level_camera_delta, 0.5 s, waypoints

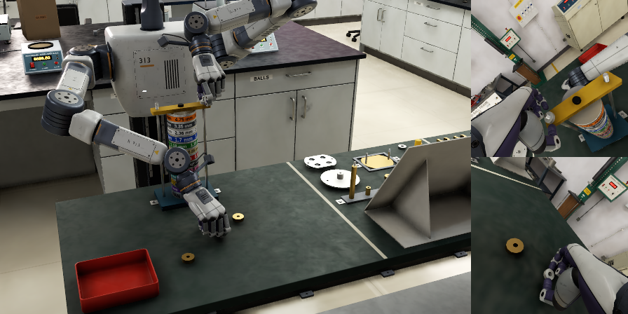R -65 804 1187, 3 100 -2, 75 -4 -66, 9, tips 17 29 106, 18 61 108, 6 44 75, -10 40 66, -21 39 59. L -90 515 1407, 2 100 -3, -34 4 94, 19, tips 17 -23 106, 17 -71 108, 6 -43 74, -10 -40 66, -22 -39 60. Base. Camera 800, 0 43 90, 100 1 0

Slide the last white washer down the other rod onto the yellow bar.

R500500499500500500491t500504499i501495498m500500494r500500494l501500495 L500500500500502501501t500501500i500500500m500500500r500500499l500500500 B500500500
